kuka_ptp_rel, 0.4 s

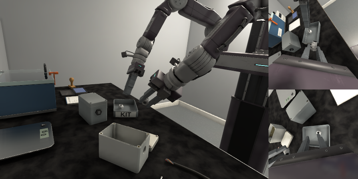R joints 21 59 95 82 21 -82, 555 -279 949, 46 20 -87, -19 -93 -32, 33. L joints -15 75 65 72 42 9, 558 -117 958, 15 -70 -70, -74 39 -55, 25. Torso joints 804. Camera 907 354 1176, -51 -82 -28, -86 51 6

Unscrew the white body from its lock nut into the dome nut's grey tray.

R: PTP_REL {A1 1.38, A2 -0.35, A3 1.09, A4 -0.10, A5 7.23, A6 45.17}
L: PTP_REL {A1 0.00, A2 -0.04, A3 0.08, A4 0.05, A5 -0.01, A6 -0.07}
L: GRIP(0.0)
